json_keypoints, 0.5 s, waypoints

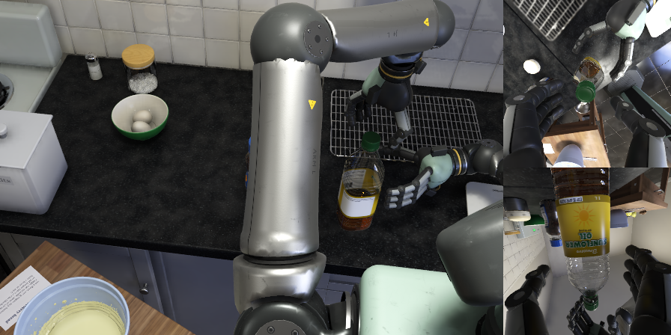R 601 56 153, -29 95 -8, -96 -29 0, 116, tips 0 -68 144, 23 65 147, 0 66 147, -23 66 146. L 585 96 303, 4 5 -100, -70 -71 -6, 73, tips 0 46 145, 23 -44 146, 0 -45 146, -23 -44 146. Camera -228 233 1087, 65 9 -75, 14 -99 0
{"right": {"points": [635.4, -58.4, 162.5, 665.8, 75.8, 153.0, 535.6, 36.3, 152.8], "thumb": [0.0, -68.2, 144.4], "index": [23.0, 65.4, 146.7], "middle": [0.0, 65.6, 146.7], "ring": [-23.0, 66.2, 146.4]}, "left": {"points": [580.9, 90.5, 422.6, 553.0, 63.1, 300.1, 617.8, 128.9, 305.5], "thumb": [0.0, 45.5, 144.6], "index": [23.0, -44.2, 146.4], "middle": [0.0, -44.8, 146.3], "ring": [-23.0, -44.1, 146.5]}}

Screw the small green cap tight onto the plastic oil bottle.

{"right": {"points": [659.9, -140.3, 174.8, 690.7, -6.1, 165.1, 560.0, -45.4, 165.4], "thumb": [0.0, -69.5, 144.5], "index": [23.0, 65.8, 146.6], "middle": [0.0, 65.9, 146.7], "ring": [-23.0, 65.6, 146.4]}, "left": {"points": [581.1, 89.7, 470.1, 553.0, 62.3, 347.6, 617.8, 128.1, 353.0], "thumb": [0.0, 45.2, 144.6], "index": [23.0, -44.7, 146.2], "middle": [0.0, -44.3, 146.3], "ring": [-23.0, -44.0, 146.5]}}
